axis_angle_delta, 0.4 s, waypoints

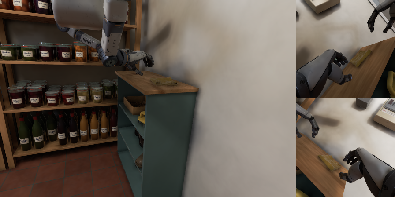R 269 -132 895, 66 31 -68, 63 28 73, 40, tips 15 19 125, 21 75 125, 4 75 125, -13 75 121, -28 77 109. L 287 107 893, 56 -29 -78, -61 49 -62, 40, tips 15 -19 124, 21 -74 126, 4 -74 125, -13 -75 122, -27 -77 109. Camera -22 -865 982, 39 88 -29, 92 -39 6

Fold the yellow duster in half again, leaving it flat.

done
